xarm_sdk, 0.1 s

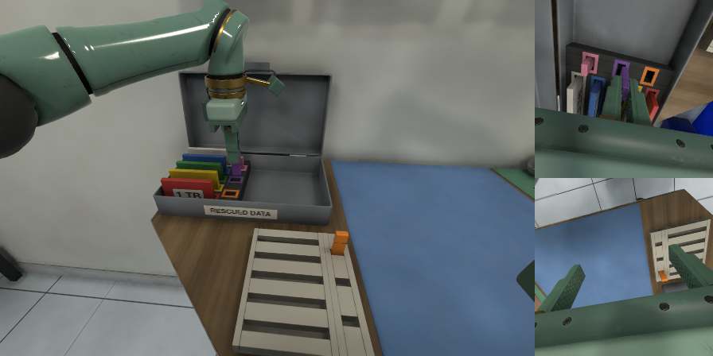R 378 -165 231, 0 0 -100, 0 100 0, 110. L 710 115 97, 0 -1 -100, -100 -1 0, 8. Base. Head 6 34. Camera 317 9 317, 82 8 -56, 10 -100 0
right.set_servo_cartesian([377.7, -165.1, 230.7, -180.0, -0.1, -180.0])
right.set_gripper_position(850)
left.set_servo_cartesian([709.9, 115.4, 97.4, -179.7, -0.6, -89.3])
left.set_gripper_position(62)
base.move(0.0, 0.0, 0.0)
head.move(5.7, 34.3)

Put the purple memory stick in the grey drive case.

right.set_servo_cartesian([377.2, -165.3, 230.9, -180.0, -0.1, -180.0])
left.set_servo_cartesian([715.1, 120.9, 91.5, -179.5, -0.5, -89.3])
left.set_gripper_position(0)
base.move(0.0, -0.1, 0.0)
head.move(5.8, 34.3)
